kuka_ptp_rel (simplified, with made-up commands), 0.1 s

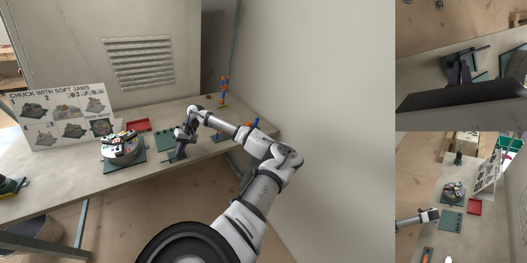R joints 61 88 -89 103 -62 86 26, 679 11 27, -26 44 -86, -19 85 49, 5. Torso joints 609. Base. Camera 252 -14 547, 73 -12 -67, -16 -99 0

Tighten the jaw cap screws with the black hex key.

PTP_REL {A1 -0.05, A2 -0.11, A3 -0.15, A4 0.02, A5 -0.14, A6 -0.15, A7 0.00}
GRIP(0.5)
